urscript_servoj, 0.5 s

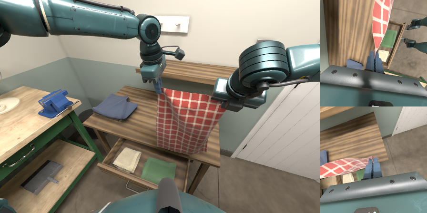R joints 126 47 -110 130 -101 86 101, 432 -199 1188, 52 -20 -83, -35 -94 0, 2. L joints 123 17 -116 84 122 -68 -49, 510 29 1190, 13 -15 -98, -95 27 -17, 2. Torso joints 502. Base. Head 3 40. Camera 114 4 1439, 76 4 -64, 5 -100 0
servoj([2.1937, 0.8202, -1.9268, 2.2660, -1.7621, 1.5025, 1.7610]) # right
rq_move(250) # right
servoj([2.1549, 0.2893, -2.0316, 1.4737, 2.1267, -1.1924, -0.8512]) # left
rq_move(251) # left
set_torso([0.502])
set_base([0.000, 0.000, 0.0000])
set_head([0.0517, 0.6997])

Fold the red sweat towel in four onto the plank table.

servoj([2.1961, 0.8602, -1.9114, 2.2986, -1.7074, 1.5047, 1.7357]) # right
rq_move(255) # right
servoj([2.1537, 0.2894, -2.0232, 1.5041, 2.1436, -1.2190, -0.8244]) # left
rq_move(255) # left
set_base([0.000, 0.000, -0.0001])
